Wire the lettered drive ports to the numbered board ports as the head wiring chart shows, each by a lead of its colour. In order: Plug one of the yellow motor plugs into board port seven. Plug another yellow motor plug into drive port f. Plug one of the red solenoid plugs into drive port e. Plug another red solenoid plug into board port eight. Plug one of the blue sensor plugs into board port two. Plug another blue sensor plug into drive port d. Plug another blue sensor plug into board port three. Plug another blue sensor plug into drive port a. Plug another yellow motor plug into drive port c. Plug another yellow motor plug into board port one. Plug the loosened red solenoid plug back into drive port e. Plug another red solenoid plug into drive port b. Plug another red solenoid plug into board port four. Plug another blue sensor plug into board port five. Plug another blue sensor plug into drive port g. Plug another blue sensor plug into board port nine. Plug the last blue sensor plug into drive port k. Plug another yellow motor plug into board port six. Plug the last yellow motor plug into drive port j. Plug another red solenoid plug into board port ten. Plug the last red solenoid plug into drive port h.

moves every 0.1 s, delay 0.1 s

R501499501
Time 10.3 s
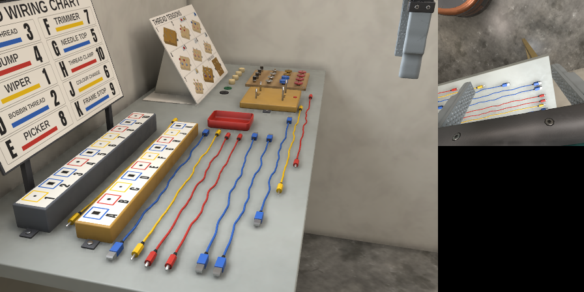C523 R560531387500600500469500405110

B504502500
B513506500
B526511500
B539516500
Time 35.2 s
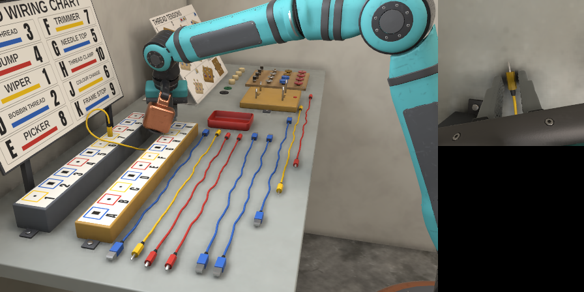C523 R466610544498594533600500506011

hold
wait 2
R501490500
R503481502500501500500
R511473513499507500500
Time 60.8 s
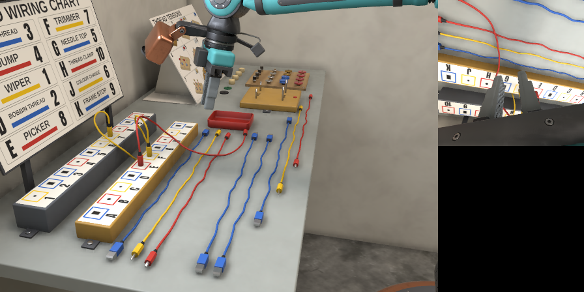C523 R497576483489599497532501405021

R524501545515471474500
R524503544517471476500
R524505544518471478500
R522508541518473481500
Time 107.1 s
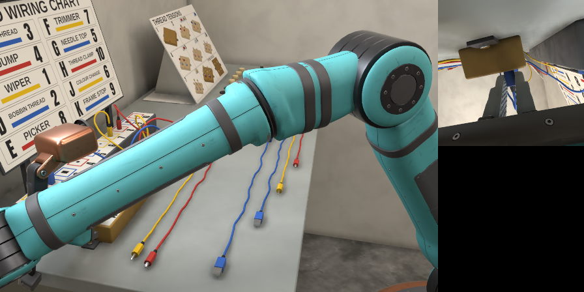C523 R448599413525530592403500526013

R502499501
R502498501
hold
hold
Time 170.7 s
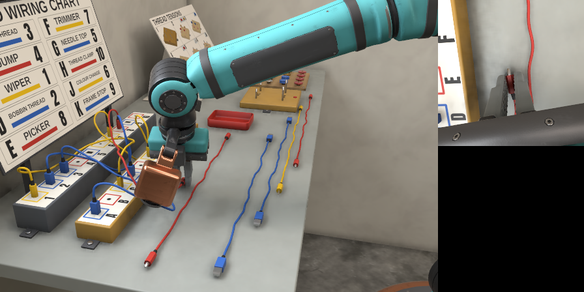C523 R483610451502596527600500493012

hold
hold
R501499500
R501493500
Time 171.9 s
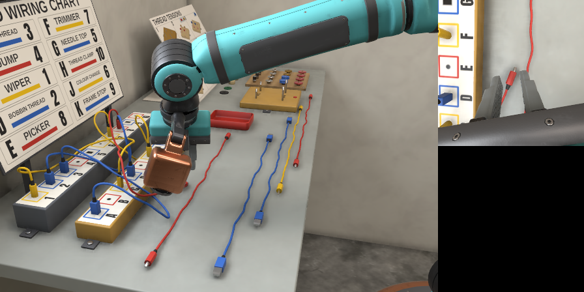C523 R483599450500594534600500502026

hold
R501501500499503501500
R500505499498506501500
R499509498497510500500
R499512497496512500500
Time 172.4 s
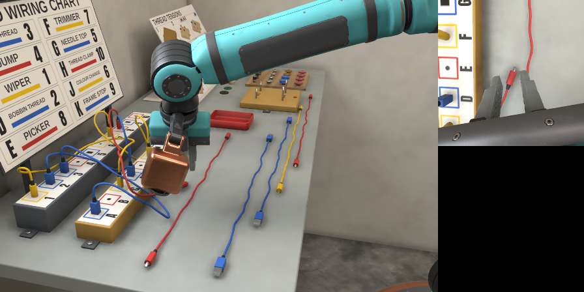C523 R483600450501595532600500496026

R499515497496513500500
R499517497496512501500
R499518497496510501500
R500517498497507501500
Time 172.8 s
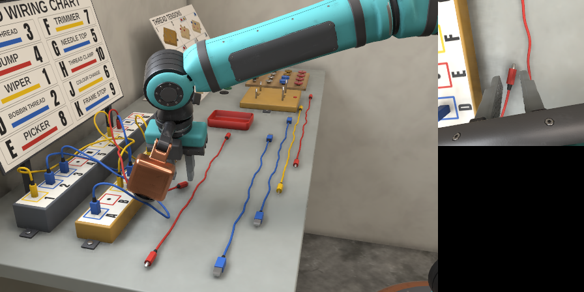C523 R482606449505596527598500482026

R500514499
R501510500499502500500
R501506500
R501502500
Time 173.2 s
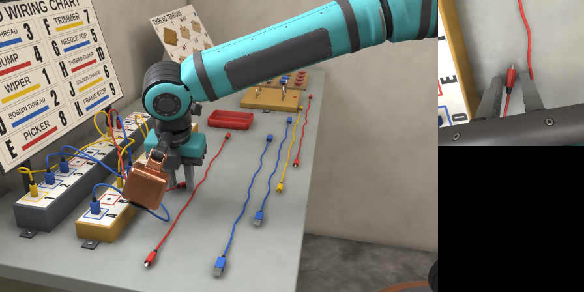C523 R482611449506597525598500478026

hold
R501500500500500500474
hold
hold
hold
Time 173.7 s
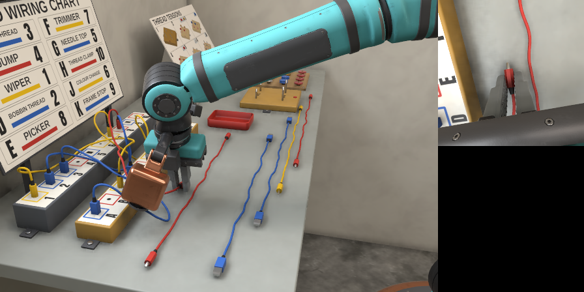C523 R482611449506597526598500478011

hold
hold
R501489500498501501500
R501479501494502502500
R500468502487506504500
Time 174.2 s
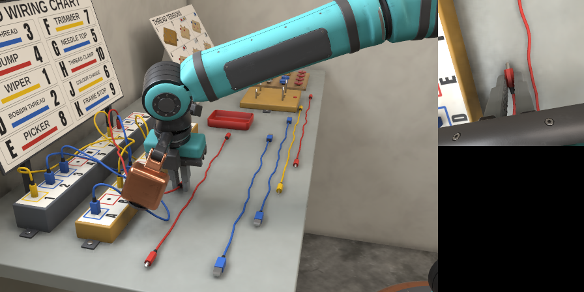C523 R482608449505597523597500477011

R499464502480511506500
R498466504474517508500
R497469505470522511500
R496473506470526514500
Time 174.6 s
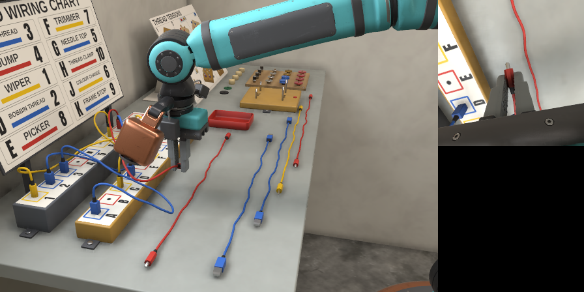C523 R481597449498600497592500461011

R494476506471528517500
R493480506474530519500
R492483506476531521500
R491486507479533522500
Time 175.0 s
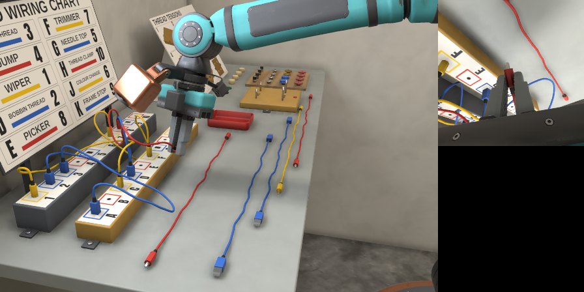C523 R479590451472591471573501432011

R490488507482534523500
R488491508486535523500
R487493508489536523500
R486496508492538523500
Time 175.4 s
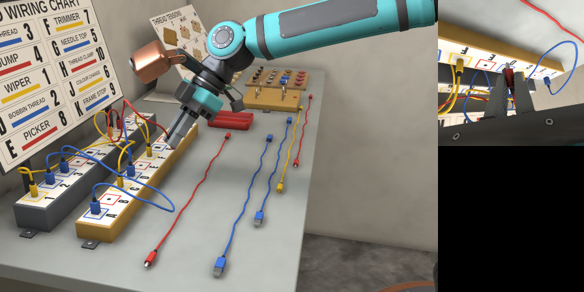C523 R474587454438574473541501409011

R485498507495537522500
R488500506498529516500
R492501503500519511500
R495501502501512506500
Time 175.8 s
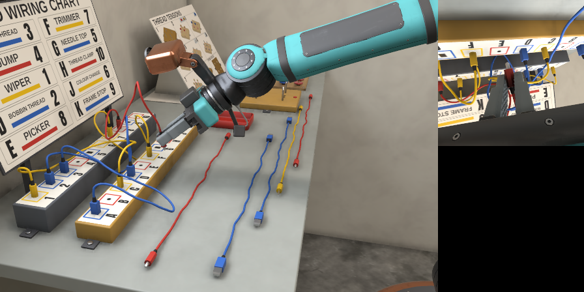C523 R470587456420559494508501400011

R496501501501509504500
R496500502500508503500
R496501502500508503500
R496501501500508504500
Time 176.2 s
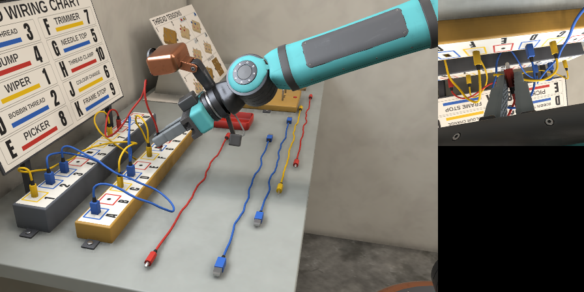C523 R468588457416555505496501400011

R496502501501508504500
R496501502501508503500
R496500501501507503500
R496500501500506503500
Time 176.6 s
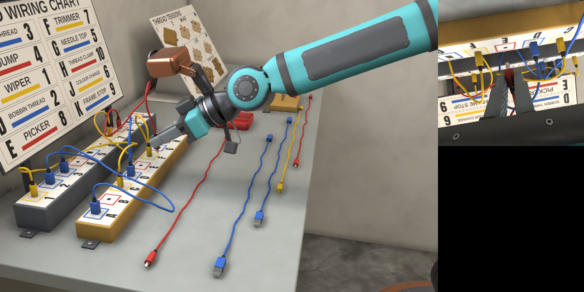C523 R467588458415552512487502401011

R497500501500505503500
hold
R499499500
hold
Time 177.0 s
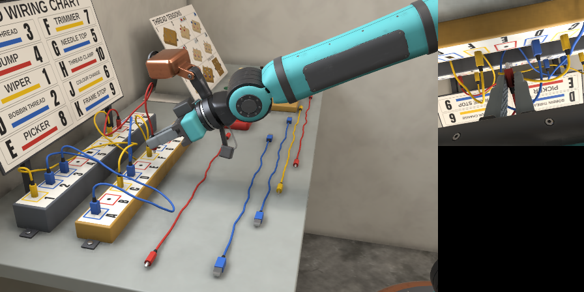C523 R466589458415550516482502402011

hold
hold
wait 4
R501498499
hold
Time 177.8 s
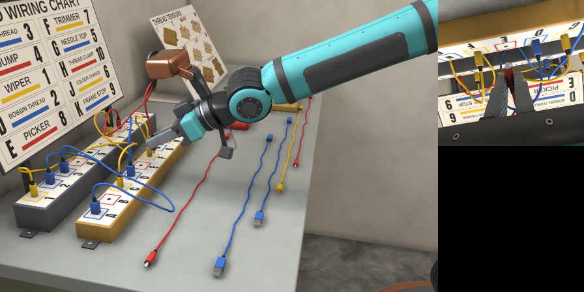C523 R465589458415550516482502402011

hold
hold
R501499500500501500500
R500499500500502500500
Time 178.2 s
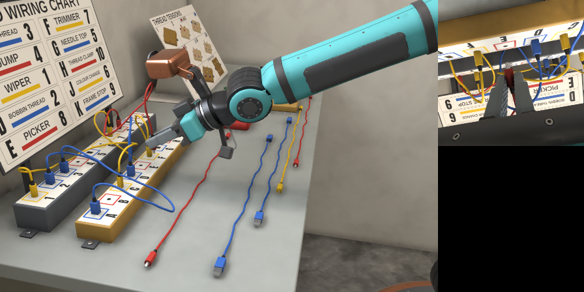C523 R465589458415550517482502402011

R500499500500503500500
R499499500500504500500
R499499500500506500500
R498500501500507501500
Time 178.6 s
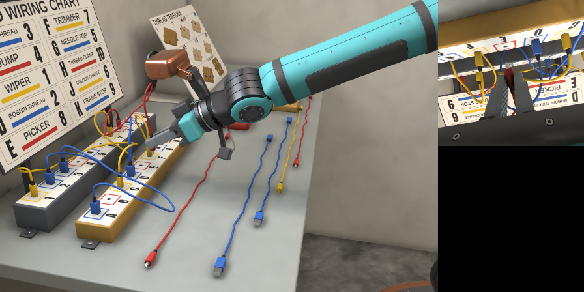C523 R465589458416550520478502403011

R497500501500508501500
R495500502500509501500
R492502502501511502500
R490504503501512502500
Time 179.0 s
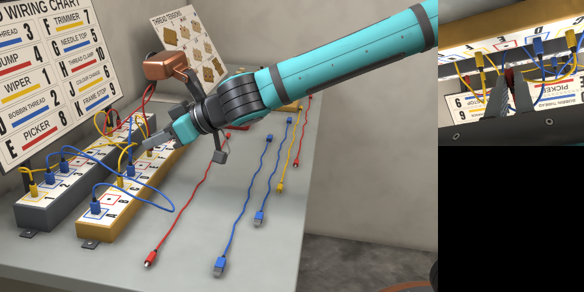C523 R463589458418549529468502405011

R489506503501512503500
R489507503501510503500
R491509503501507503500
R494510502
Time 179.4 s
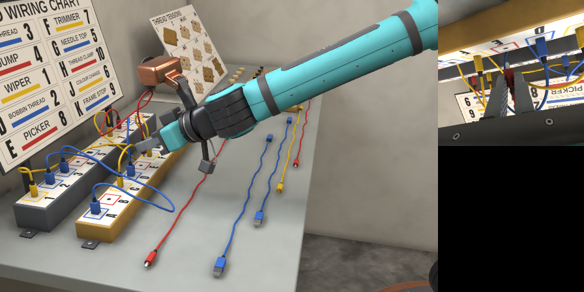C523 R459592459420546539457502410011

R497507501
hold
hold
hold
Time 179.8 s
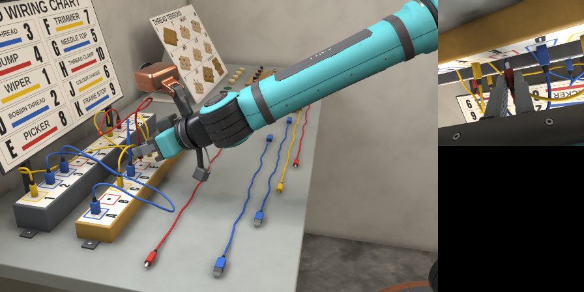C523 R458594460420545540456502410011

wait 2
R501502501499501500500
R501504501
R500506501
R501506501499500501500
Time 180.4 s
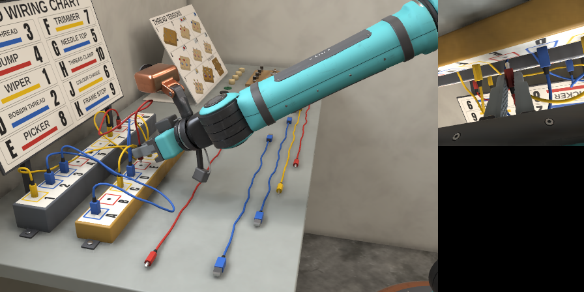C523 R458596460421546540455501411011

R501506501
R501506500
R501507500
R501508500
